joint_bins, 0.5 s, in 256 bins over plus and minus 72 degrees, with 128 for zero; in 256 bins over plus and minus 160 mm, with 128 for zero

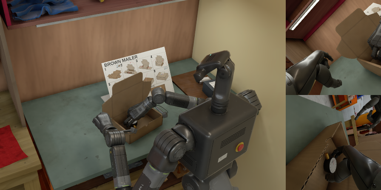R joints 46 18 -54 90 52 -59 -52, 514 33 875, 50 3 -87, -8 100 0, 66, tips 15 6 124, 24 87 125, 7 87 126, -10 40 62, -22 39 55. L joints -1 31 4 134 25 -52 9, 460 255 1005, 62 -8 -78, -76 20 -62, 49, tips 15 -3 125, 15 -91 125, 7 -44 74, -10 -40 65, -21 -39 59. Torso joints 327. Base. Camera -618 865 2097, 63 -50 -59, -60 -80 3

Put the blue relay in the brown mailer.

137 129 132 138 132 114 137 190 128 125 128 128 131 128 128 132 128 128 128 130 128 128 130 128 128 128 128 128 128 128 130 128 128 128 128 128 128 128 128 128 128 128 128 128 128 128 128 128 128 128
